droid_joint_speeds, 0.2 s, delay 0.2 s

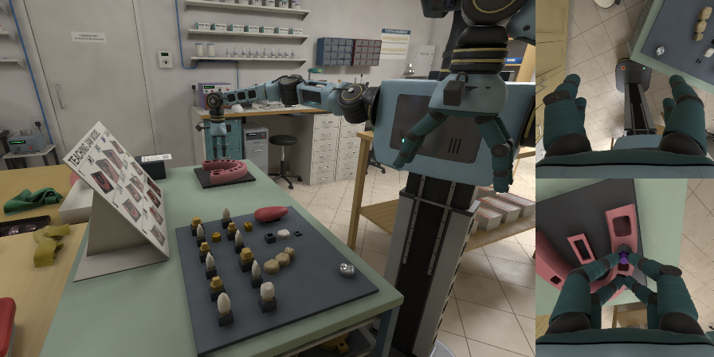R joints 47 101 -67 50 -71 80 -108, 229 -762 79, 0 0 -100, -55 -84 0, 9, tips 19 -13 131, 19 11 131, -19 5 131, -19 -8 131. L joints 98 34 -66 106 -74 115 -13, 398 106 280, 0 0 -100, 0 -100 0, 112, tips 19 66 131, 19 -66 131, -19 -66 131, -19 66 131. Torso joints 710. Base. Camera 868 197 418, -64 -67 -37, -72 69 0

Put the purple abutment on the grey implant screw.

[0.00, 0.01, 0.00, 0.01, 0.00, 0.00, 0.00, 1.00, 0.000, 0.000, 0.000, 0.000, 0.000, 0.000, 0.000, 0.000, 0.000, 0.000, 0.000, 0.000, 0.00, 0.00, 0.00, 0.00, 0.00, 0.00, 0.00, 0.00, 0.000, 0.000, 0.000, 0.000, 0.000, 0.000, 0.000, 0.000, 0.000, 0.000, 0.000, 0.000, 0.000, 0.000, 0.000, 0.00]
